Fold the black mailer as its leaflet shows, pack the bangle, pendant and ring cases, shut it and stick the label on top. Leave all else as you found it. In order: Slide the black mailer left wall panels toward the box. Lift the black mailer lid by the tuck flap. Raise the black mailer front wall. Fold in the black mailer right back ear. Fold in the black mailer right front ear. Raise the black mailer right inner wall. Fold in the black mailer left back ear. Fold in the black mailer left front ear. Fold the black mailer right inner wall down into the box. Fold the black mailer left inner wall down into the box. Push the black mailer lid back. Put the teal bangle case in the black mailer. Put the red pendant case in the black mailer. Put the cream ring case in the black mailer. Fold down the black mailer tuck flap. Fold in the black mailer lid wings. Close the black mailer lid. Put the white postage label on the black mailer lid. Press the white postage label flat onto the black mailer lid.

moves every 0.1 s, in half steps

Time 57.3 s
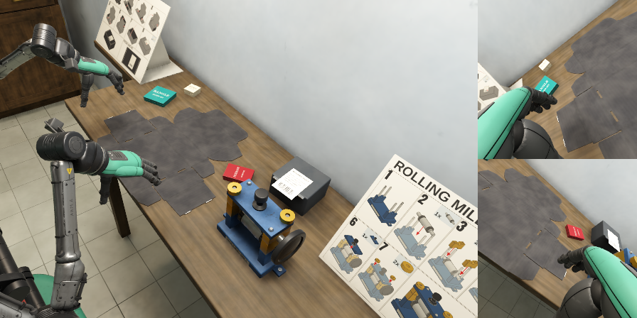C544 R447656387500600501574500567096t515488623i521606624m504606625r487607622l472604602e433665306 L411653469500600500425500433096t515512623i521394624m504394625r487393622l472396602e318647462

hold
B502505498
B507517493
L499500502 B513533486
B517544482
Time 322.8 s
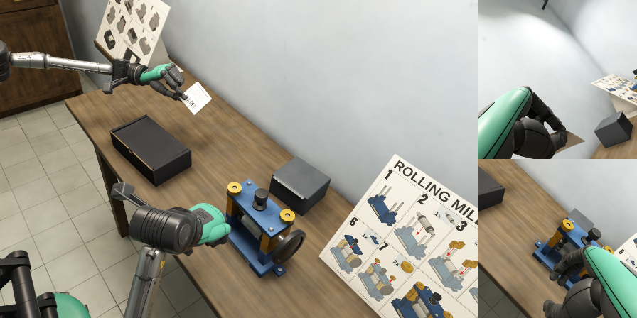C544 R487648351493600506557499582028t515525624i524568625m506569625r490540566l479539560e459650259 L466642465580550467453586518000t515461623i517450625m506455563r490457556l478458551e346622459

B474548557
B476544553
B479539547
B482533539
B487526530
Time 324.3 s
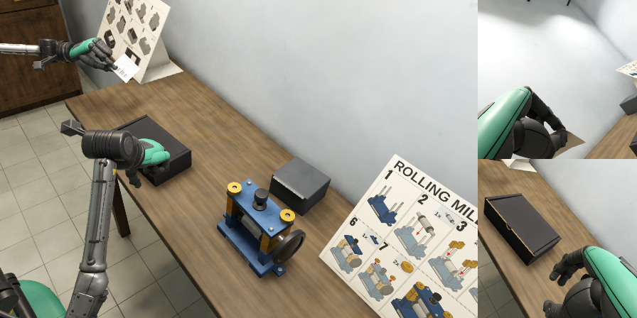C544 R457647387492600505540499592028t515525624i524568625m506569625r490540566l479539560e445650295 L414642495585550482451587509000t515461623i517450625m506455563r490457556l478458551e292622466

R526506572495474497500 L538498430482516501500
R533508595493466496500 L550500410475522501500
R533508595493466496500 L549500412475522501500
R533506595493464496500 L548498410475522499500
R532506593494464495500 L548496408475522499500
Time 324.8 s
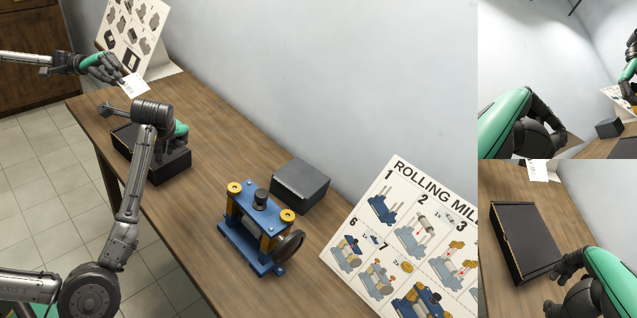C544 R466649410495600496512505599029t515525624i524568625m506569625r490540566l479539560e449648318 L425642472579544457451587499000t515461623i517450625m506455563r490457556l478458551e300624467

R532508593494466495500 L548498410475522501500e550506500
R532508593494466495500 L548498410475522501500e554504499
R533508595494466495500 L548500410475522501500
R530508587494468495500 L548502410475522501500
R519504557496478495500 L549502419477520501500
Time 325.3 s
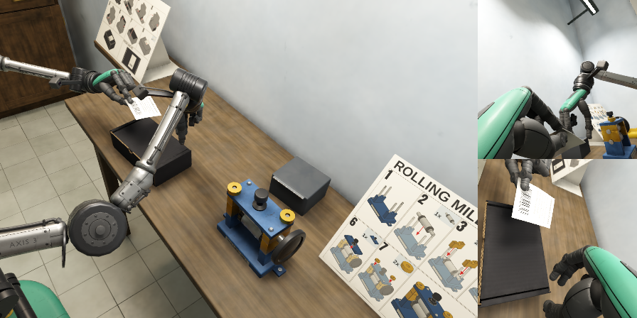C544 R474651432499599489484511598029t515525624i524568625m506569625r490540566l479539560e446636344 L437641448567534434448585491000t515461623i517450625m506455563r490457556l478458551e313627466

R507500523 L545508428479518500500
L536524454485512500500t504492497
L527534479492506500500
L515528500
L505512503
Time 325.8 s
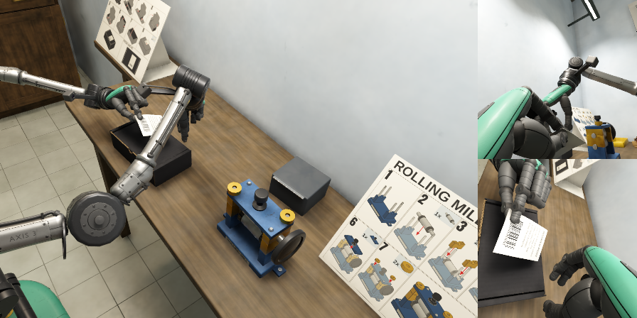C544 R474651433501599489482511598029t515525624i524568625m506569625r490540566l479539560e445634348 L444647440562527426447584487000t516461623i517451625m506455563r490457556l478458551e324632463

hold
L499498498
hold
hold
R478506523500492500500 L502510499
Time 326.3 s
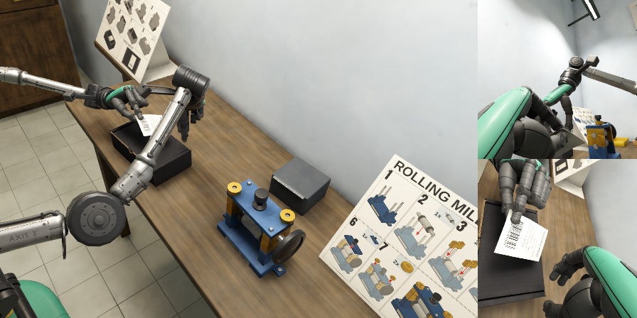C544 R474651433501599489482511598029t515525624i524568625m506569625r490540566l479539560e445634348 L444647440562527427447584487000t516461623i517451625m506455563r490457556l478458551e325633463

R456512547500482500500 L502520499500502500500
R447516553500478500500 L502526499
R456514542500480500500 L500524500
R468516526502484501500 L499522496
R476516518502486501500 L498518494
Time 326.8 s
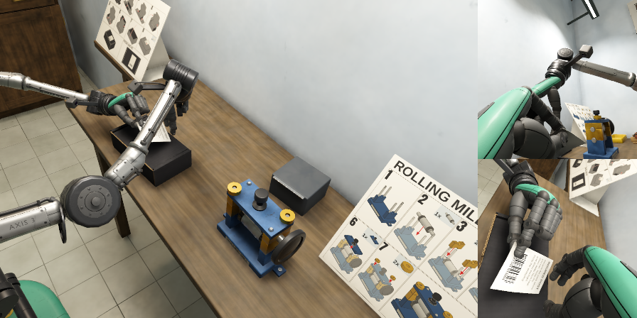C544 R464655444502599490467510594029t515525624i524568625m506569625r490540566l479539560e440633356 L444653440561527426447584487000t516461623i517451625m506455563r490457556l478458551e326635461

R481518512500488500500 L496516495
R483516511500488500500 L496518495
R484518509500488500500 L495518497
R485520507500488500500 L497518497
R488522502500492500500 L496516495e504500499
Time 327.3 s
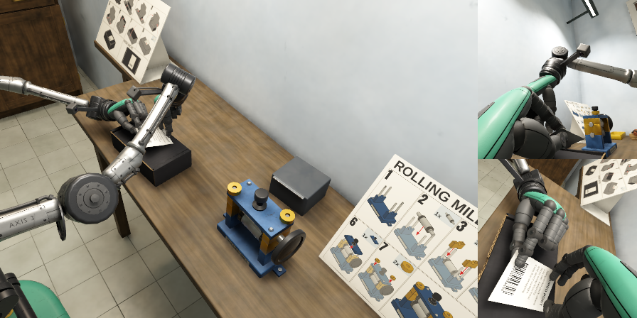C544 R460660446504599490457511590029t515525624i524568625m506569625r490540566l479539560e438634358 L444657439562527426447584487000t516461623i517451625m506455563r490457556l478458551e326638461

R490520501500494500500 L496518495e504502499
R493518498 L497516497
R496518499 L498516499
R498516499 L498510499
R499514498
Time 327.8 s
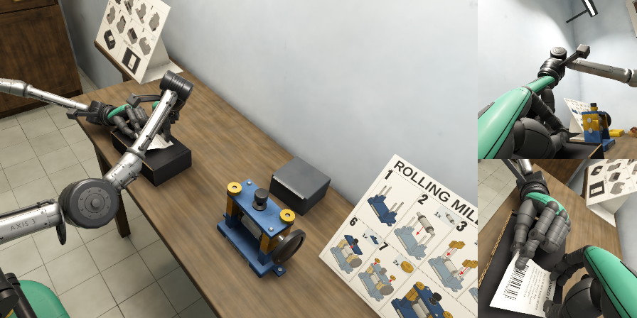C544 R458665446504599490455510589028t515525624i524568625m506569625r490540566l479539560e438637358 L443661439562527426447584487000t515461623i517451625m506455563r490457556l478458551e327639460

R499514498
R501516498502500501500
R503518495510500505500
R504516493517500509500i500503501m501501501
R506516492522500512500m501502501
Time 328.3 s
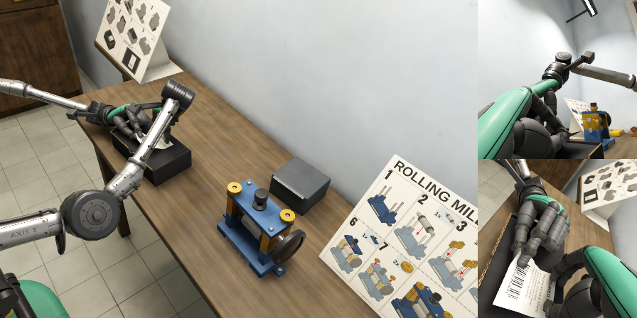C544 R458665446499600500455499589027t515525624i524567625m506567625r490540566l479539560e439641355 L443661439562527426447584487000t515461623i517450625m506455563r490457556l478458551e327639460

R506514492523500514500i500504501
R503514495516500510500
Ri500499500 L501500502
Rt499497502i500499500
hold
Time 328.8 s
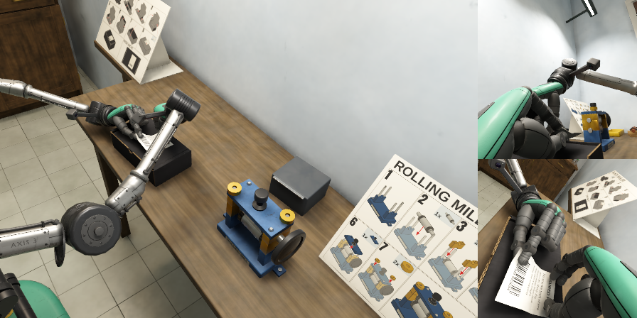C544 R459665445495599509455489589027t516527624i524569626m507569625r490540566l479539560e440646350 L443661438562527426447584487000t515461623i517450625m506455563r490457556l478458551e327639460

hold
Rt499497501 L501498502t502496499i501504499
Rt499496501 L501496502t499500500i500501500
Rt498496501 Lt500501500i500499500
Rt498495501 L501496502t501502500i500498500
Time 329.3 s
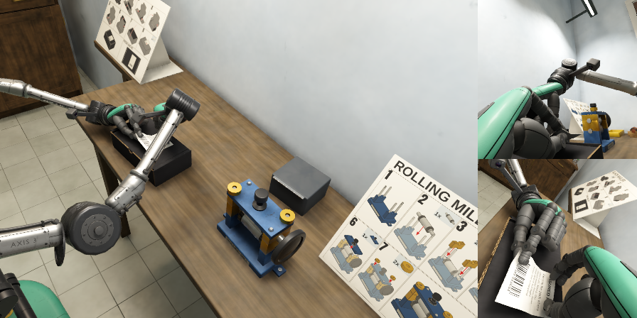C544 R459665445495599509455489589028t515526625i524569626m507569625r490540566l479539560e440646351 L443661438562527426447584487000t514463624i517451625m506455563r490457556l478458551e327639460

Lt501502500i499497500
L501498502t501502500i499494501
L498498499t502508500i498483500m500501504r500502504l501502503
Rt498495501 L494496495t502509500i498485500m500502507r500501503l500501503
L491496492t503509500i499490499m500502507r500502506l500501503
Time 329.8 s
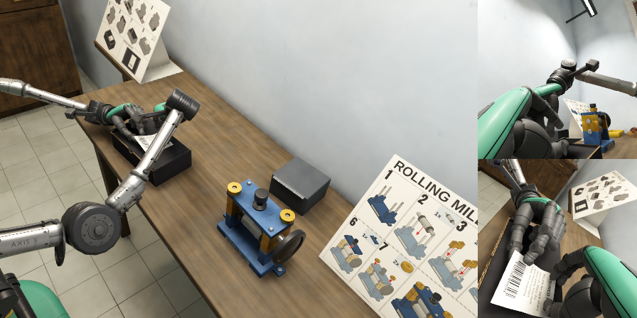C544 R459665445495599509455489589028t516526625i524569626m507569625r490540566l479539560e440646351 L442660437562528426447584487011t512473624i516439625m506456568r490458559l478459553e326639461

Rt498494501 L489498493t504506500m500500504l501502506
Rt498494500 L489500493t506503500m500499503r500500504
Rt497493500 L487498491m500500502r500500503
L486498489t509500500m500500502l500500502
Rt495493501 L486498488t509500501m500500502r500500502
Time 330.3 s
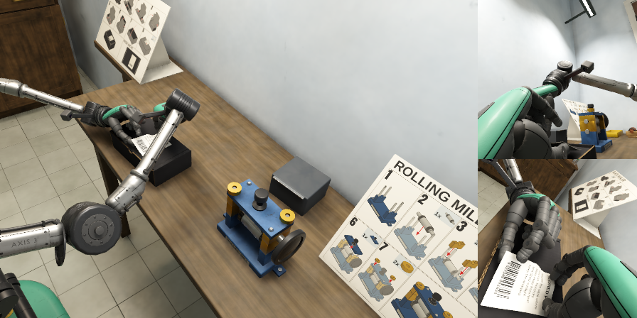C544 R458665445494599509455489589028t518526624i524569626m507569625r490540566l479539560e440646351 L440660435562528426447584487015t511476624i515437625m506456572r490459564l479461559e323639462

Rt494493501 L483498484t510499501m500500502r500500501
Rt496498500i500498499m500498499r500500499 L480498483t510499501m500500502r500501501
Rt498504500i500496499m499496499r500500497l500500498 L486498489t509498500r500501501
R502518499500500500500t498507499i500495499m499495499l500500497
Rt498508499i499495499m500495499r500500497
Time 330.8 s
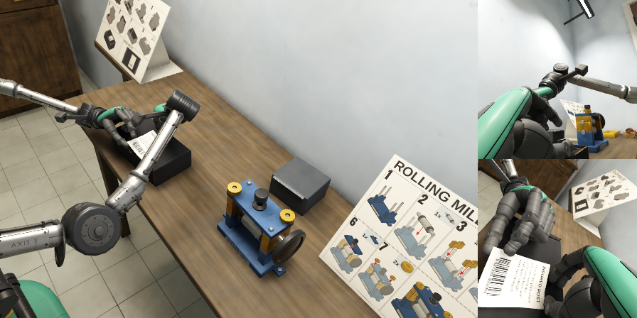C544 R459665445495599509455490589019t517530623i524565625m506565624r490540564l479539557e440646350 L437659433562527426448584487013t520474624i515437625m506456574r490460566l478461559e320639463

Rt497494502i500503501m500503501r500500502l500500502 Lt502499500
R499514504t497492502r500500502l500500502 L501502502t495498500
Rt497489503 Lt494496500
Rt497490502r500500501l500500501
Rt496490502 L503504503
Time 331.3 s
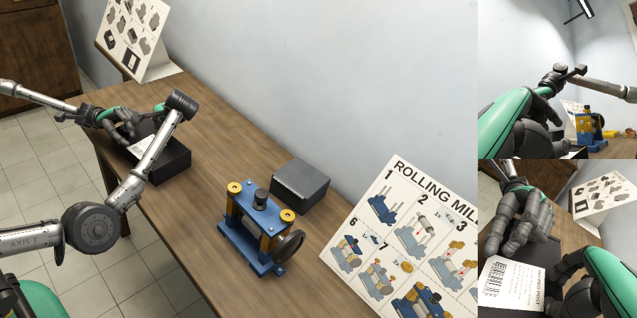C544 R458665446495599509455489589024t517529624i524568626m506568625r490540566l479539559e439646351 L437660433562527426447584487009t516471624i515437625m506456574r490460566l478461559e320639463

Rt496489502 Lt499499500
hold
Rt495488502
Rt495488501 L504502501
Rt495487501
L504500507506500505500
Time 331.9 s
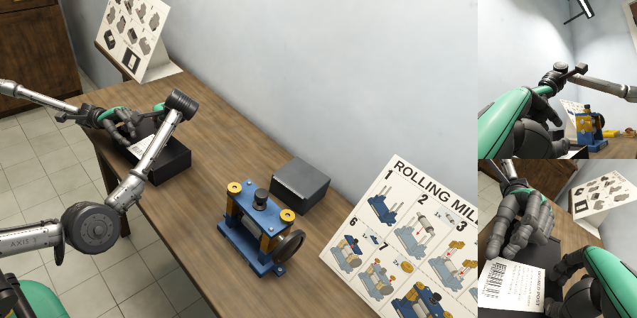C544 R458665446494599509455489589025t516528624i524568626m506568625r490540566l479539560e439646351 L437660433561527426447584487008t515470624i515437625m506456574r490460566l478461559e320639463

Rt495486501 L502496520515500514500
L502492533523500522500
Rt494485502 L503492537527502527500
L503496537527500527500
Rt494485502 L502500535527500527500
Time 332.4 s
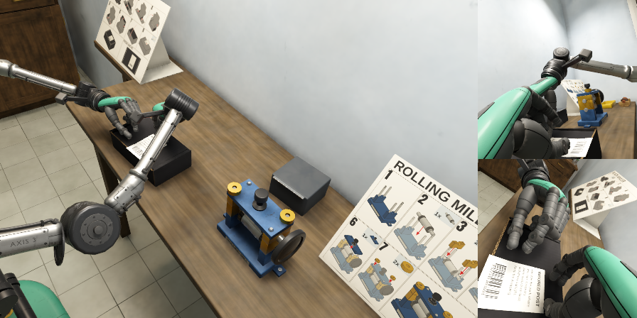C544 R458665446494599509455489589027t515527624i524568626m506568625r490540566l479539560e439646351 L437660441553553434432573503008t515470624i515437625m506456574r490460566l478461559e319627465

Rt494484501 L502506535527500527500
L505508536527500527500
L505512530521500523500
L505512517512500513500
L504516505
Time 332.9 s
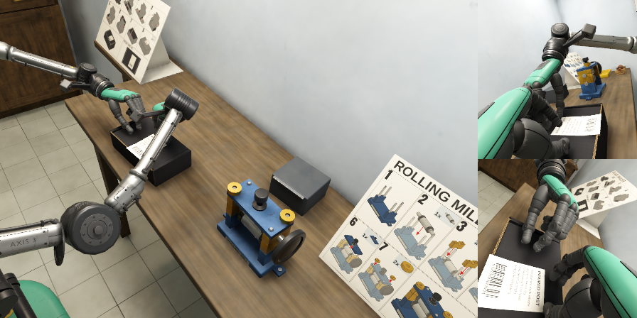C544 R458665446495599509455489589032t514522625i524568626m506568625r490540566l479539560e439646351 L437662448543572445420559515008t515470624i515437625m506456574r490460566l478461559e322615464

Rt496490501 L502514501
L502514499
Rt497493501
Rt497494500
Rt498495500
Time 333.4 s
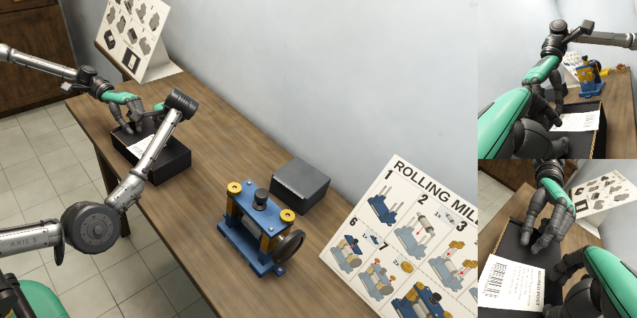C544 R458665446495599509455490589033t513520625i524568626m506568625r490540566l479539560e440646351 L437664448543572445421559515007t515469624i515437625m506456574r490460566l478461559e323616464

Rt498496500
Rt498497500
R504518499t498498500 L502500501t500503500i500499500
R504506499t499499501 L502488499500498500500e498488501
R506492498t499499501 L499474496501496498500t500504501e486478502
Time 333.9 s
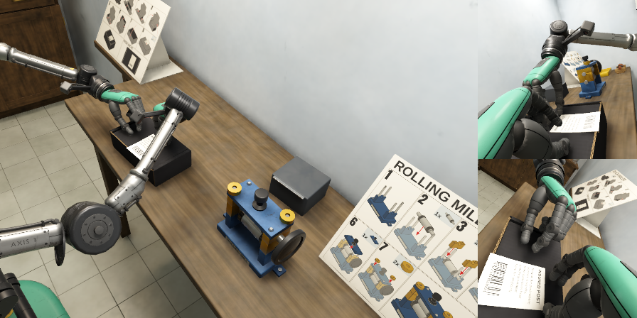C544 R458665445495600508455490589032t514522625i524568626m506568625r490540566l479539560e440646351 L437663448543572445420559514010t515471624i516436625m506456574r490460566l478461559e322615464

R512488484495500497500t499499501 L492470486508490491500t500501500
R518490463488500495500t500502500 L480478475513484488500
R522494449485500492500t502504499 L472484462516478483500t500499500
R526498446483500491500t502504499 L471490459517474480500
R524500449483500491500 L470494457519472480500
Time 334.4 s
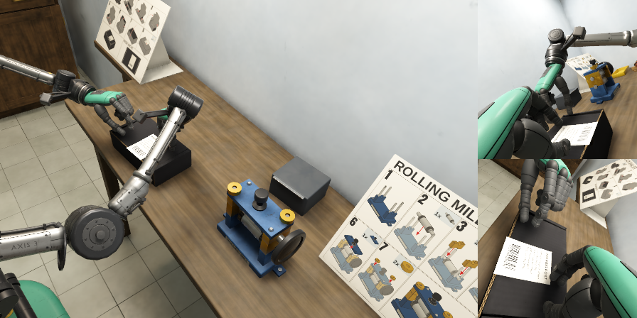C544 R464663435500600497455503589029t515524625i524568626m506568625r490540566l479539560e442644347 L432658441560570463427567509010t515472624i516436625m506456574r490460566l478461559e308618467

R524502453483500491500 L471496459520474482500
R517504466488500495500 L471498461518476484500
R508508485 L476498463516478485500
R501512498 L480498468516476485500e465620460
R500514500 L484500474514472483500e477618451
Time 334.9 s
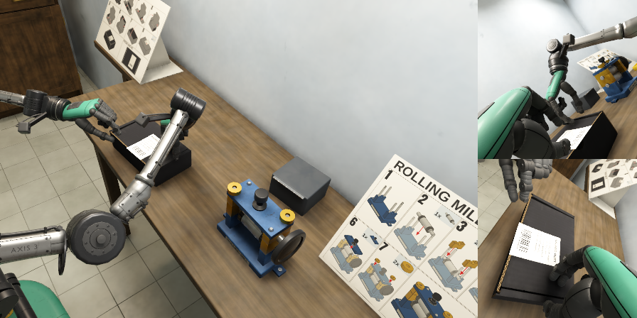C544 R467665429503600491455510589029t515525625i524568626m506568625r490540566l479539560e444644344 L427657432575565488435576506010t515472625i516436625m506456574r490460566l478461559e294645462

R500512500 L489502476510468484500e489616441
R499510498 L496508480507464488500
R499508498498500499500 L504510484505462488500
L506514486503462489500
Ri501501500m501502501 L506514486502462491500
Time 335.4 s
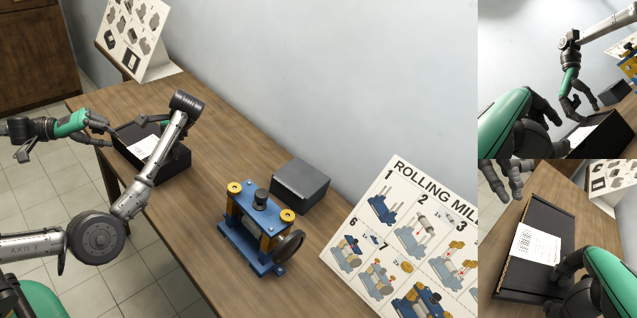C544 R467665430504600491455510589028t515525625i523568625m506568625r490540566l479539560e444644344 L426659429581557515444582491010t515472625i516436625m506456574r490460566l478461559e294672446

L508514485502462491500
Ri501502500 L508514485503460491500
L508514485503460491500e535558406
L509514487503462491500e538546411
Rm500503501 L513516488504462493500e542536417
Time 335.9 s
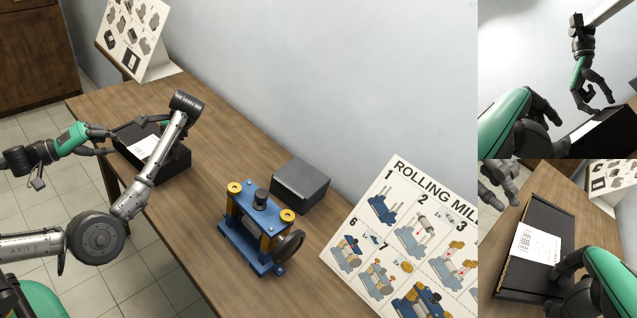C544 R467665429504600491455510589028t515525625i524568625m506568625r490540566l479539560e444644344 L428662427575550543457587475010t515472625i516436625m506456574r490460566l478461559e302688423

L519520492502460493500e550526429
Ri500502501 L530522497503460495500e565510451
L534524500501468498500e563500475
L521514502502482499500
hold
